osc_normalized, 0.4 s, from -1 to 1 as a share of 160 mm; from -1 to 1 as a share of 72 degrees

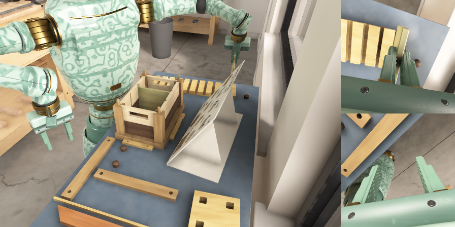R 421 -362 155, 0 -1 -100, -1 -100 1, 56. L 448 505 169, -11 18 -98, 83 56 1, 8. Base. Camera 1066 -485 682, -59 54 -60, 67 74 0

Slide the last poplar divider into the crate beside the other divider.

[0.000, 0.000, 0.000, 0.000, 0.000, 0.000, -0.01, 0.042, -0.325, 0.421, -0.006, 0.008, -0.163, 1.00, 0.000, 0.000, 0.000]
